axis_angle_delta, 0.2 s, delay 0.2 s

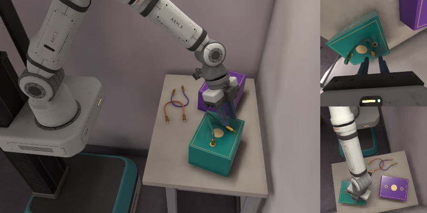R 657 -21 842, 32 -24 -91, 60 80 0, 28. Camera 575 -630 1498, -15 69 -71, 99 15 -6

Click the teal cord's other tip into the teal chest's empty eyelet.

position: 0.3 -0.1 -2.8; rotation: 0.13 -0.98 0.17 0.1
